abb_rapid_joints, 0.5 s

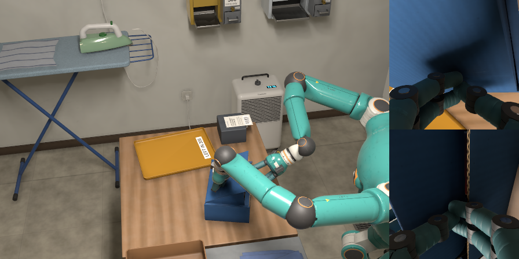R joints 131 46 -91 124 -143 77 112, 547 55 900, 79 29 -54, -56 -1 -83, 0, tips 0 -3 144, 12 2 146, -12 4 146. L joints 126 61 -79 74 -66 73 110, 654 114 929, 15 -41 -90, 36 87 -34, 0, tips 0 8 143, 12 1 144, -12 1 144. Torso joints 326. Base. Camera 449 1422 2197, 17 -77 -61, -98 -18 -4
T_ROB_R: MoveAbsJ [131.3,45.5,-91.2,124.0,-142.5,77.0,111.5], vmax, fine, tool0;
T_ROB_R: g_MoveTo 0.0;
T_ROB_R: Set_thumb [0.0,-2.7,144.4];
T_ROB_R: Set_index [11.5,2.3,145.8];
T_ROB_R: Set_middle [-11.5,3.8,146.5];
T_ROB_L: MoveAbsJ [125.9,61.4,-79.0,73.9,-65.7,73.1,110.3], vmax, fine, tool0;
T_ROB_L: g_MoveTo 0.0;
T_ROB_L: Set_thumb [0.0,7.9,143.0];
T_ROB_L: Set_index [11.5,0.6,144.3];
T_ROB_L: Set_middle [-11.5,0.6,144.3];
Set_torso [326.3];
Set_base [0.0,0.0,0.0];

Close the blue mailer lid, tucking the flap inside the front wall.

T_ROB_R: MoveAbsJ [135.6,59.2,-85.6,123.8,-113.3,68.2,96.0], vmax, fine, tool0;
T_ROB_R: Set_thumb [0.0,1.3,142.4];
T_ROB_R: Set_index [11.5,-0.7,144.8];
T_ROB_R: Set_middle [-11.5,-0.2,144.5];
T_ROB_L: MoveAbsJ [126.4,61.1,-81.2,76.9,-68.7,73.3,113.8], vmax, fine, tool0;
T_ROB_L: Set_thumb [0.0,10.9,144.0];
T_ROB_L: Set_index [11.5,-1.4,145.3];
T_ROB_L: Set_middle [-11.5,-1.4,145.3];
Set_base [0.1,0.2,0.0];
